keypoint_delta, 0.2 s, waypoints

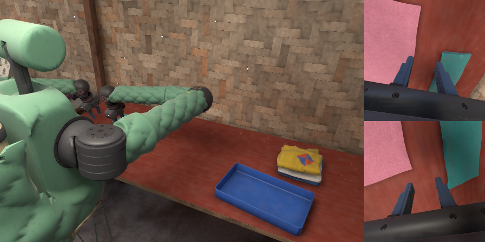R -347 754 1333, 13 95 29, 47 -32 83, 40. L -505 755 1419, 18 94 27, 45 -33 83, 40. Base. Camera 1644, 0 49 87, 100 0 0

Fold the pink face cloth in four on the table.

R472478489488502478490513481 L471478491491512479489500476 B500500500
